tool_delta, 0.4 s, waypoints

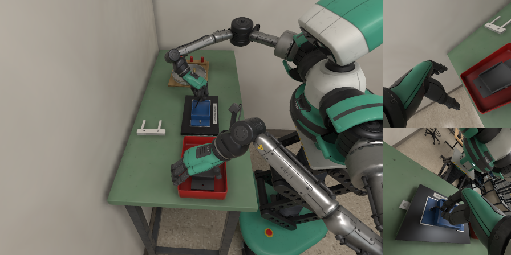R 25 621 807, 4 99 -9, 95 -7 -30, 0, tips 16 38 124, 24 54 125, 7 53 126, -10 43 56, -22 41 51. L 8 527 344, 0 100 0, 100 0 -8, 96, tips 15 10 124, 21 -102 125, 4 -104 125, -12 -104 121, -28 -102 104. Base. Camera 695, -1 71 71, 100 2 0

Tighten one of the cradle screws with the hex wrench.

R506484498504498567500t501516494i498493497m498490495r500500500l500500500 L500500500t500501500i500499500m500501500r500500500l500498500 B500500500
